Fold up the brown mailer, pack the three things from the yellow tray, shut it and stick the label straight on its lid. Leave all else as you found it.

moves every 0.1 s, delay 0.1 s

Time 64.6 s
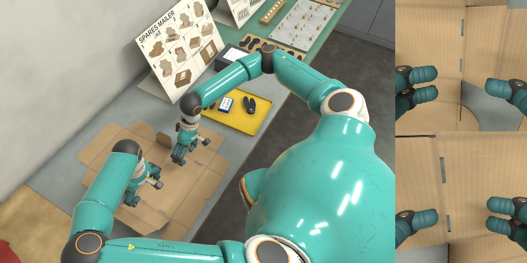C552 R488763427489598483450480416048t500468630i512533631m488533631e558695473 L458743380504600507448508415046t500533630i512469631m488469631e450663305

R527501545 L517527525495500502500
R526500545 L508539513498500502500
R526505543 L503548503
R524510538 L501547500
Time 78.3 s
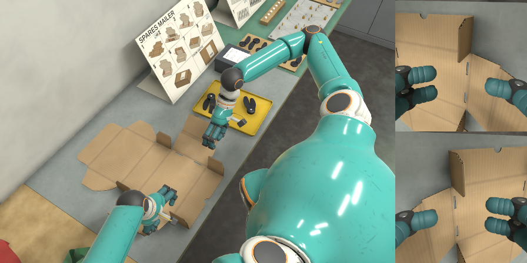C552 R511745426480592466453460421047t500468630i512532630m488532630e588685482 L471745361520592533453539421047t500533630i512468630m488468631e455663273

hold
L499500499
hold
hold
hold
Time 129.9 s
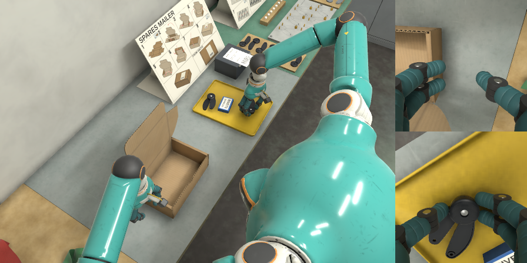C552 R551769484500600501417501445030t500478645i512523646m488526646e613670479 L461735361505600508450509414034t500526645i512475646m488475647e451687282

Rt500505500
Rt500501499i500499500
Rt500506497i500493498m500495499
Rt500512495i500488497m500490498
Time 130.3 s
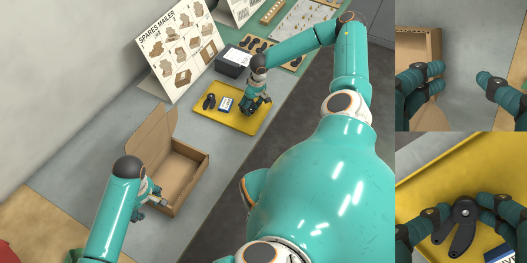C552 R551769484501600501417501445028t500480646i512523646m488527646e613670479 L461735361505600508450509414034t500526645i512475646m488475647e451687282

Rt500516494i500487496m500488497
hold
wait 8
R500499500
R500496500
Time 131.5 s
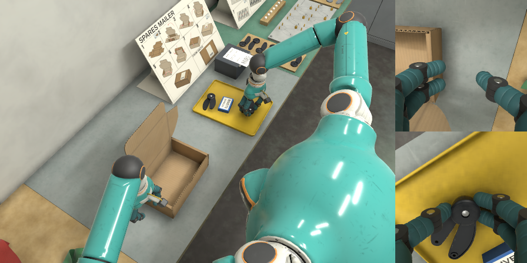C552 R550769484500600501417501445024t500482645i512522646m488525646e613671479 L461735361505600508450509414034t500526645i512475646m488475647e451687282

R500491500
R500483500
R499465498
R495450494
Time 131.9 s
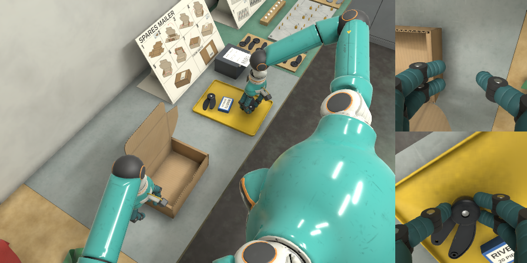C552 R550763484500600501417501445024t500482645i512522646m488525646e614669478 L461735361505600508450509414034t500526645i512475646m488475647e451687282

R483456480500498500500
R471472464499496500500
R464485455499495499500
R461491452500495499500e457508510
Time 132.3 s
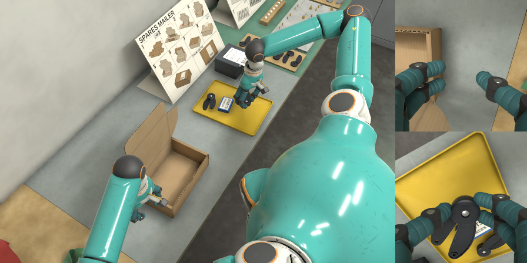C552 R542747473500600500419500442024t500482645i512522646m488525646e614665478 L461735361505600508450509414034t500526645i512475646m488475647e451687282

R461495451500494500500e451509508
R461495451500494500500
R462496451499495500500
R461495452499495501500
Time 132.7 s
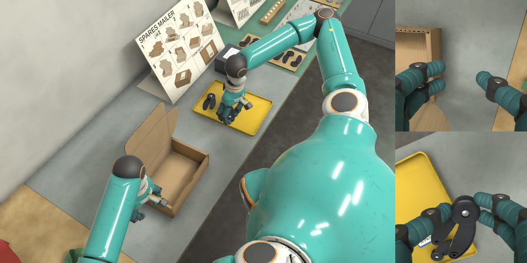C552 R525744452501600501424501435024t500482645i512522646m488525646e594669481 L461735361505600508450509414034t500526645i512475646m488475647e451687282

R462497452500495500500
R462500451500495500500
R461501451500495500500e440508481
R461502451499495501500e442506476
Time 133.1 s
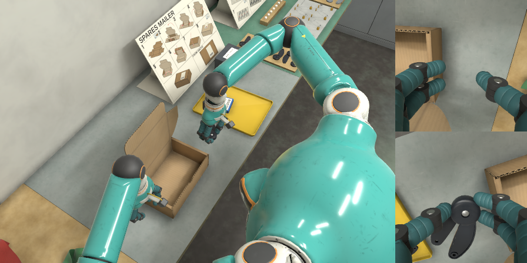C552 R508744431501600500429501430024t500482645i512522646m488525646e568674478 L461735361504600508450509414034t500526645i512475646m488475647e451687282

R462503452499495501500
R464505454500495500500
R473509465500496500500
R484513479
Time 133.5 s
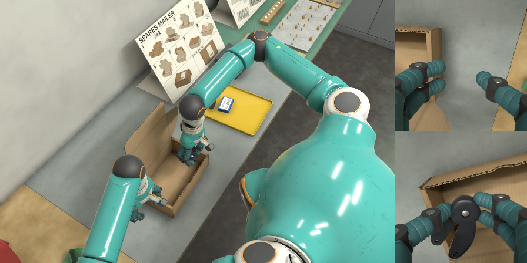C552 R492745410501600500434501425024t500482645i512522646m488525646e544677466 L461735361504600508450509414034t500526645i512475646m488475647e451687283

R493510492500499501500
hold
hold
hold
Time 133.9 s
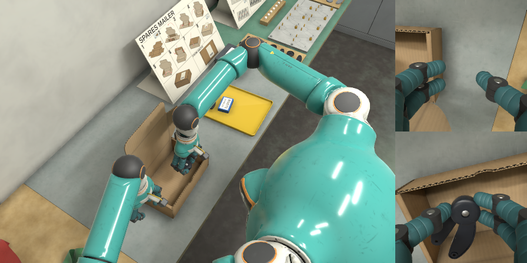C552 R489748407501600501435501424024t500482645i512522646m488525646e539680461 L461735361505600508450509414034t500526645i512475646m488475647e451687282

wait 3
R500500501
Rt500513495m500488497
hold
hold
R500517499
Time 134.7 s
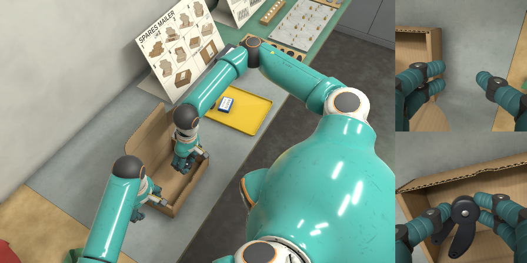C552 R489748407500600500435501424024t500482645i512522646m488525646e539680462 L461735361505600508450509414034t500526645i512475646m488475647e451687282

R500534498
R501542499
R500539499e500520496
R500528500e500513497
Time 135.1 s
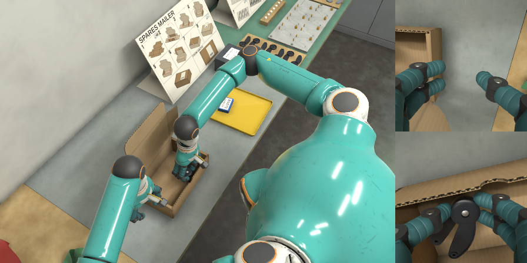C552 R490762407501600501435501424024t500482645i512522646m488525646e538687460 L461735361505600508450509414034t500526645i512475646m488475647e451687282

R500516500
R500509500
R500504500
hold
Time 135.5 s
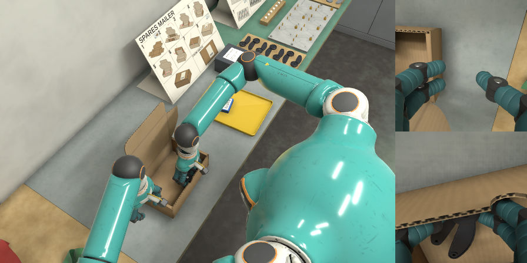C552 R489769407500600501435501424024t500482645i512522646m488525646e538692459 L461735361505600508450509414034t500526645i512475646m488475647e451687282

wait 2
R500500500t500507498i500494499m500494499
Rt500501500i500499500m500499500
Rt500499500i500501500m500501500
Rt500497500i500503500m500503500
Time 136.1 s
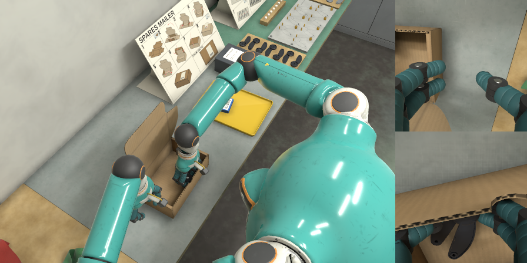C552 R489769407500600501435501424026t500481645i512522646m488526646e538692459 L461735361505600508450509414034t500526645i512475646m488475647e451687282

Rt500497500i500504500m500504500
Rt500490500i500507500m500507500
Rt500490500i500505500
Rt500493500
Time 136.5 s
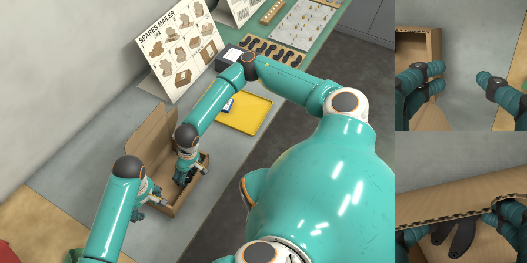C552 R489769407500600501435501424039t500474645i512528646m488531646e538692459 L461735361505600508450509414034t500526645i512475646m488475647e451687282

hold
hold
R500494500
R500482500
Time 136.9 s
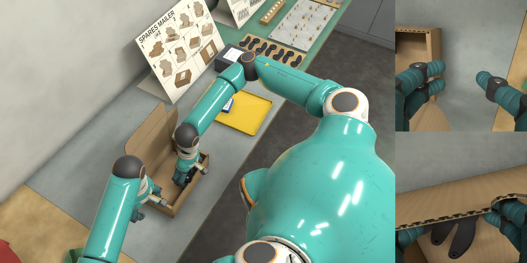C552 R489769407500600501435501424045t500469645i512529646m488533646e538692459 L461735361505600508450509414034t500526645i512475646m488475647e451687282

R500465500m500499500
R500451500m500497500
R503449509500499500500
R510459524500497500500
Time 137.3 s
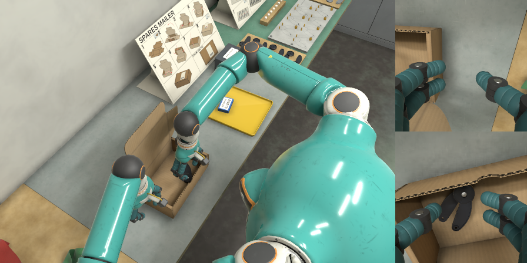C552 R490752407500600501435500424045t500469645i512529646m488532646e539684461 L461735361505600508450509414034t500526645i512475646m488475647e451687282

R516475539500496499500e531480524
R520489549500494499500e540487526
R518497541500495500500e535494521
R509500520e518497510
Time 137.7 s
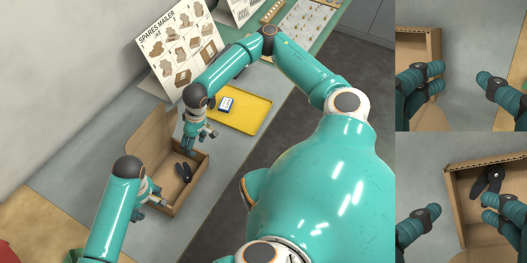C552 R497743424500600501441500419044t500469645i512529646m488531646e551676470 L461735361505600508450509414034t500526645i512475646m488475647e451687282

R502501504500499499500
hold
hold
R509501523500498500500t500491500i500509500m500508500
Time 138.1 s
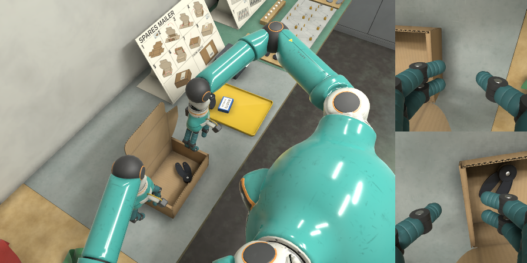C552 R498743427500600500442500418044t500469645i512529646m488531646e556675473 L461735361505600508450509414034t500526645i512475646m488475647e451687282

R518500546500495500500t500483500i500518500m500516500
R524502556500493500500t500478500i500522500m500521500
R524504556500493500500
R523507555500494500500t500492500
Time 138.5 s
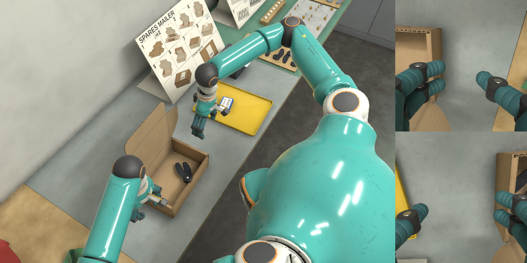C552 R506743446500600500449500414080t500450646i512548647m488548647e569674478 L461735361505600508450509414034t500526645i512475646m488475647e451687282

R522509554500494500500e538496507
R523511554500493500500e534496504
R523511554501493500500e530497502
R523511554501493500500
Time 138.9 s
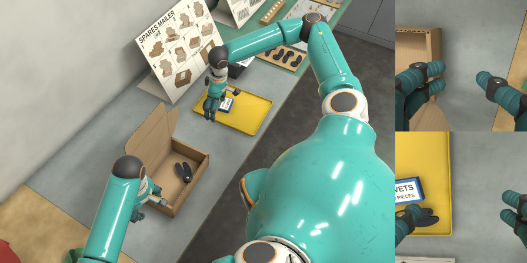C552 R516747469500600499457500410090t500446646i512553646m488553646e585673481 L461735361505600508450509414034t500526645i512475646m488475647e451687282

R523512552500494500500
R518509543500495500500
R513506531501496500500
R506503516
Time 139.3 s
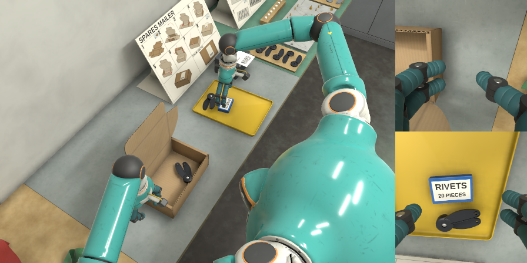C552 R524752489500600499465500406090t500446646i512553646m488553646e595673482 L461735361505600508450509414034t500526645i512475646m488475647e451687282

R502501505
hold
hold
hold
R500513499
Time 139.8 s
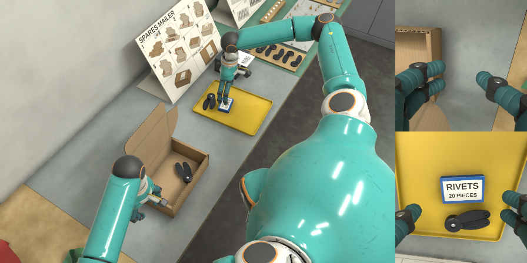C552 R525752492500600500466500406090t500446646i512553646m488553646e596674482 L461735361505600508450509414034t500526645i512475646m488475647e451687282

R500526499
R500532499
R500530500
R500525499e494508501
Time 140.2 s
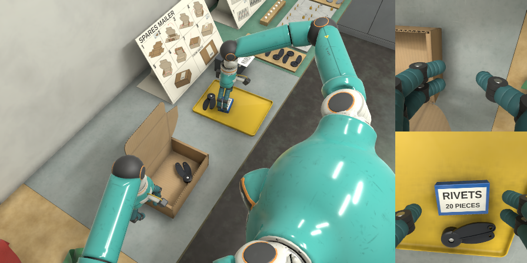C552 R525763492500600500466500406090t500446646i512553646m488553646e595678482 L461735361505600508450509414034t500526645i512475646m488475647e451687282

R500518499
R500509500
hold
hold
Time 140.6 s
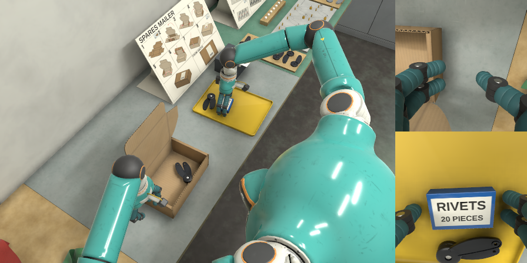C552 R525769491500600500466500406090t500446646i512554646m488553646e593680482 L461735361504600508450509414034t500526645i512475646m488475647e451687282

hold
R500501500500500500500t500507500i500494501m500494501
hold
Ri500494500m500494500
Rt500502500i500495500m500495500
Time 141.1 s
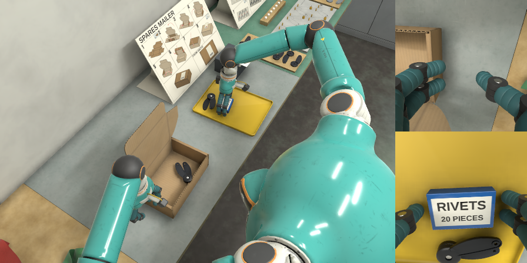C552 R525769491500600500466500406084t500450646i512551647m488551647e593680482 L461735361505600508450509414034t500526645i512475646m488475647e451687282

Ri500495500m500495500
Ri500495500m500495500
Rt500502500i500495500m500495500
Rt500503500i500495500m500495500
Rt500503500i500495500m500495500
Rt500503500i500495500m500495500
Rt500503500i500495500m500495500
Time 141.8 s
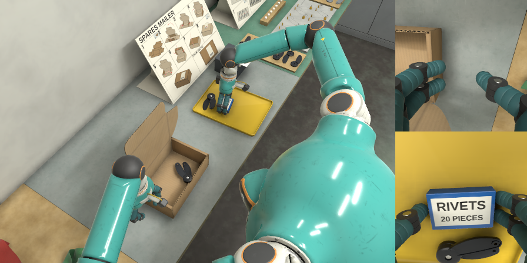C552 R525769491500600500466500406072t500454646i512543646m488543646e593680482 L461735361505600508450509414034t500526645i512475646m488475647e451687282

Rt500504500i500495500m500495500
Rt500505500i500495500m500495500
Rt500501500i500499500m500499500
Rt500506499i500495500m500495500
Rt500513498i500490499m500490499
Rt500518498i500486499m500486499
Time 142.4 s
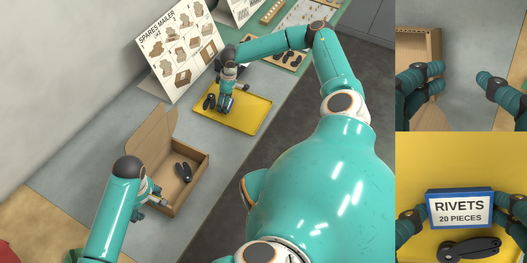C552 R525769491500600500466500406067t500456646i512541646m488541646e593680482 L461735361505600508450509414034t500526645i512475646m488475647e451687282

Rt500516498
Rt500517497i500484498m500484498
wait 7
R501500500
R501499500
R500494500
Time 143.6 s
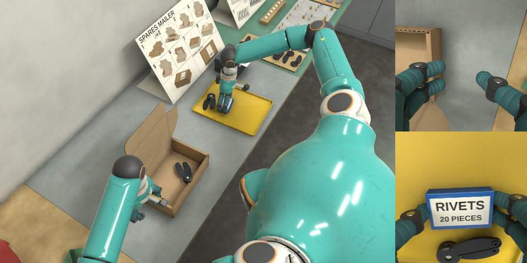C552 R525769491500600500466500406064t500458645i512540646m488539646e593680482 L461735361505600508450509414034t500526645i512475646m488475647e451687282

R500488500
R499474499
R498455498
R490450487
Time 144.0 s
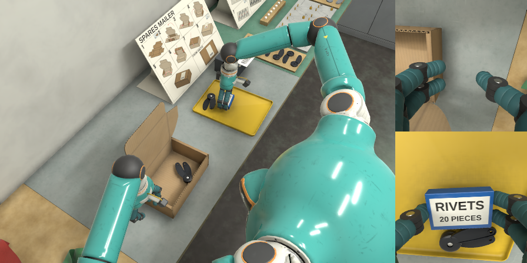C552 R525760491500600500466500406064t500458645i512539646m488539646e594678482 L461735361505600508450509414034t500526645i512475646m488475647e451687282

R480463469500499500500
R471479455500498499500e475495499
R467488450500497499500e466499498
R466492448e462503497
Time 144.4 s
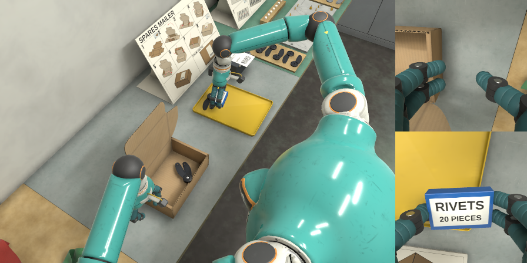C552 R516746477500600501467501405064t500458645i512539646m488539646e590672482 L461735361504600508450509414034t500526645i512475646m488475647e451687282

R466495447499498500500e459505495
R466495447499497500500
R466494448
R466498448500498500500
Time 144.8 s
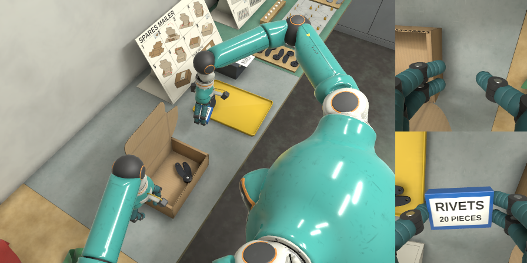C552 R501743454500600500471500404064t500458645i512539646m488539646e573674479 L461735361504600508450509414034t500526645i512475646m488475647e451687282

R465500447500497500500
R466501447e452504476
R466501447499498501500e453502472
R466502448499497501500
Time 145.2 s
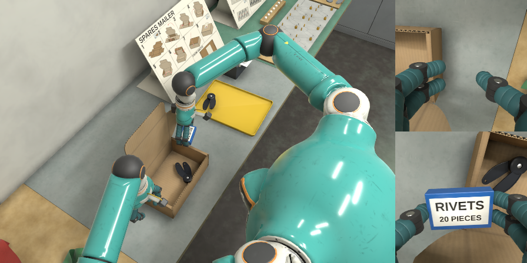C552 R486743431501600500474500403064t500458645i512539646m488539646e552677471 L461735361504600508450509414034t500526645i512475646m488475647e451687282

R467503448
R472506456500498501500
R481512470
R490513485
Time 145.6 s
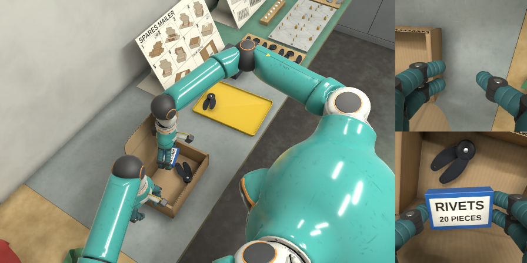C552 R473746411500600500478500403064t500458645i512539646m488539646e534679457 L461735361505600508450509414034t500526645i512475646m488475647e451687282

hold
hold
hold
hold
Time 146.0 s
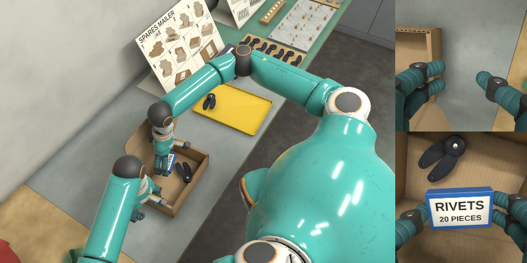C552 R472748409500600500477500403064t500458645i512539646m488539646e531681453 L461735361505600508450509414034t500526645i512475646m488475647e451687282

R501518500
R501535500e498517497
R502543500500500499500e498521495
R500539500e499520495
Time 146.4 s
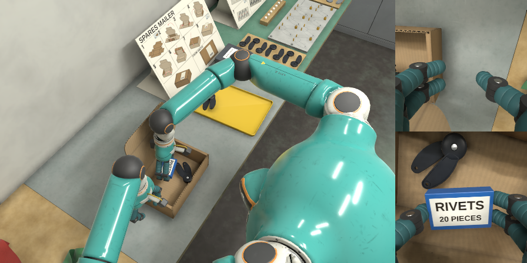C552 R472758409500600500478500403064t500458645i512539646m488539646e531685453 L461735361505600508450509414034t500526645i512475646m488475647e451687282

R500529500
R500516500
R500507500
R501506500
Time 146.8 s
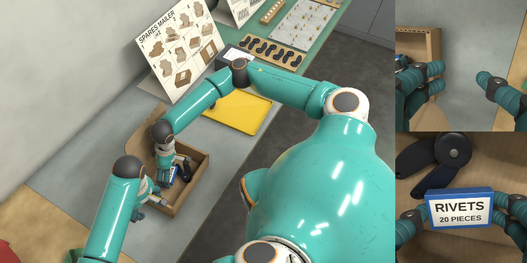C552 R472768409500600500477500403064t500458645i512539646m488539646e530692451 L461735361504600508450509414034t500526645i512475646m488475647e451687282

hold
hold
hold
R500501500t500514499i500490499m500489499
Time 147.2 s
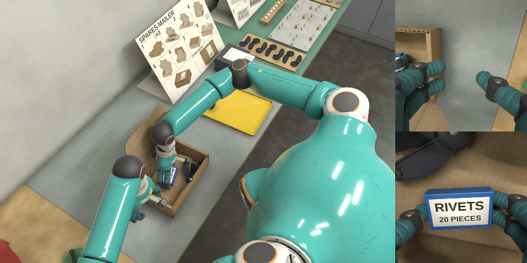C552 R472769409500600500477500403064t500458645i512539646m488539646e531692451 L461735361505600508450509414034t500526645i512475646m488475647e451687282

Rt500505500i500496500m500496500
Rt500499500i500501500m500501500
Rt500498500i500502500m500502500
Rt500498500i500504500m500503500
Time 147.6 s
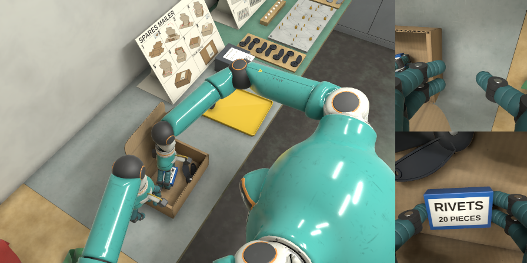C552 R472769409500600500477500403067t500456645i512540646m488540646e531692451 L461735361505600508450509414034t500526645i512475646m488475647e451687282

Rt500497500i500505500m500504500
Rt500493500i500510500m500510500
Rt500495500i500510500m500511500
Rt500498500i500509500m500510500
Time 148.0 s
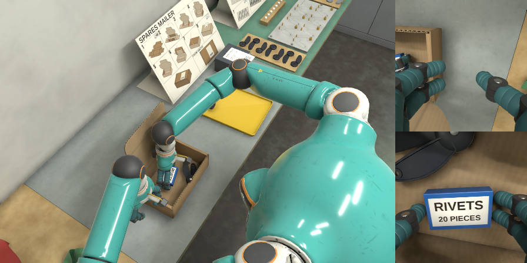C552 R472769409500600500477500403078t500450645i512546646m488545646e531692451 L461735361505600508450509414034t500526645i512475646m488475647e451687282

Ri500506500m500507500
R500498500
R500488500
R499473500i500498500m500498500
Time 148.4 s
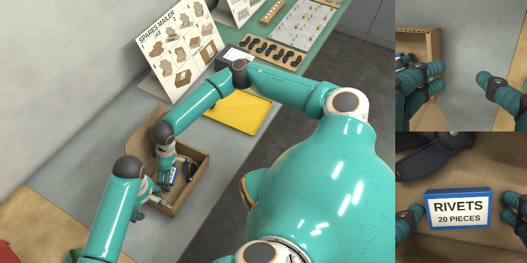C552 R472769409500600500477500403086t500450645i512553646m488553646e531692451 L461735361505600508450509414034t500526645i512475646m488475647e451687282

R500455501i500496500m500496500
R502444504500499500500
R513452518500492500500e515470519
R525469534500484499500m500498500
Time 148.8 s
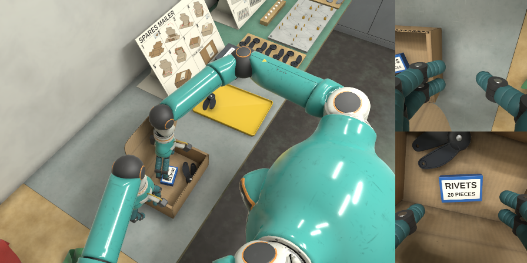C552 R473749410499600500480500402083t500450645i512550646m488550646e532683454 L461735361505600508450509414034t500526645i512475646m488475647e451687282

R533486547500479499500
R534495548500478500500
R522500531500486500500
R508500511
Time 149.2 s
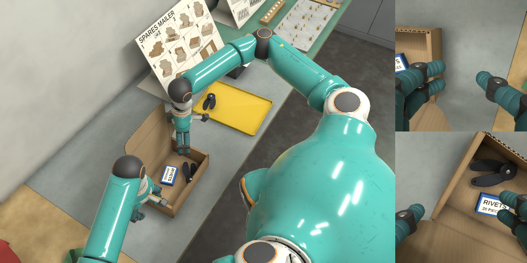C552 R486743429500600500508500400082t500450645i512550646m488549646e547677468 L461735361505600508450509414034t500526645i512475646m488475647e451687282

R500500500500499499500
hold
hold
R515500523500490500500t500503500i500495500m500495500
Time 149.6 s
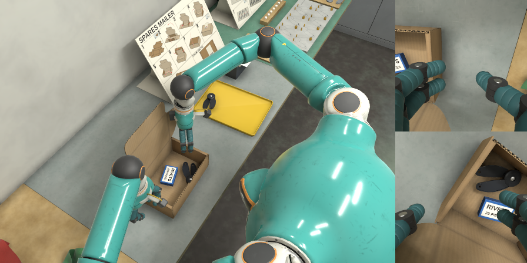C552 R487743430500600500511500401082t500450645i512550646m488549646e550677469 L461735361505600508451509414034t500526645i512475646m488475647e451687282

R531500546501480500500t500511500i500487500m500487500e543493522
R536501557500476500500t500511500m500487500e551492523
R532504558500475500500t500508500i500489500m500495500e548495518
R525509560500476500500i500495500m500495500e540499513
